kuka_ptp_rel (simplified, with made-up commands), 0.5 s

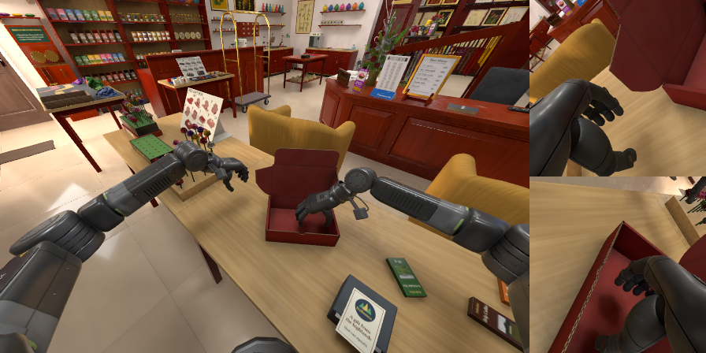R joints 72 47 -79 92 100 -61 -46, 472 -157 879, -1 -5 -100, 11 99 -5, 71, tips 15 4 124, 21 89 125, 4 89 126, -13 90 121, -28 90 109. L joints 68 38 -61 89 68 -57 3, 587 118 954, 10 -10 -99, -74 65 -14, 47, tips 15 -16 124, 21 -77 126, 4 -78 125, -13 -78 122, -28 -80 109. Torso joints 299. Base. Head 2 38. Camera 98 2 1400, 77 2 -64, 3 -100 0

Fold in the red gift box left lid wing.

R: PTP_REL {A1 -5.03, A2 -2.76, A3 -0.58, A4 -5.06, A5 -1.32, A6 2.59, A7 -5.83}
L: PTP_REL {A1 0.10, A2 -0.03, A3 -0.15, A4 0.04, A5 -0.41, A6 -0.12, A7 0.15}
L: GRIP(46.9)
